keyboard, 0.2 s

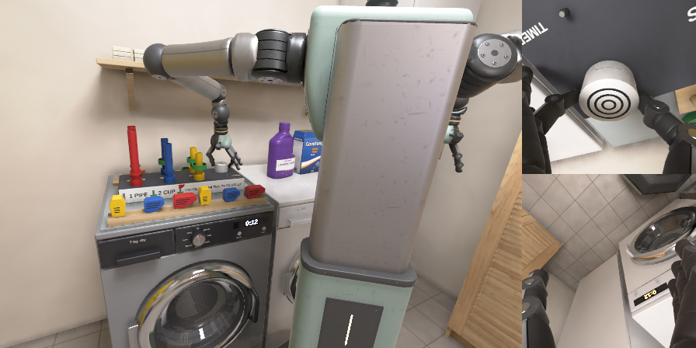R 641 198 849, 0 100 0, -99 1 15, 126, tips 0 -75 145, 23 74 147, 0 74 147, -23 74 147. L -162 306 1092, 0 98 18, -100 -1 6, 56, tips 0 38 145, 23 -82 144, 0 -36 147, -23 -86 141. Base. Camera 409, 2 30 95, 100 -6 0

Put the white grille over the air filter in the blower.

L> z5 thumb 0 4 0 index 0 -4 -2 middle 0 -4 0 ring 0 -2 -1
